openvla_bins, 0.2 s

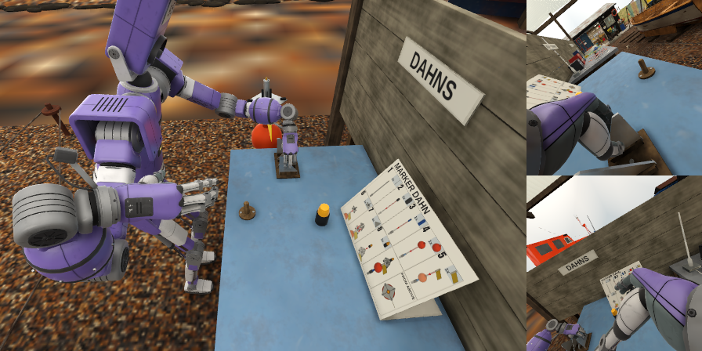R -154 8 516, 24 -27 93, 96 18 -20, 96, tips 15 -12 123, 21 106 124, 4 106 125, -13 107 122. L 106 -54 1159, 2 76 65, -3 -65 76, 22, tips 15 -28 124, 24 -65 125, 6 -66 125, -10 -40 66. Base. Camera 1658, -2 -71 -71

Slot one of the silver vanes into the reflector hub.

128 128 128 128 128 128 255 128 128 128 128 128 128 128 128 128 128 128 128 128 128 128 128 128 128 57 128 127 128 127 129 128 128 129 128 128 128 128 128 128 128
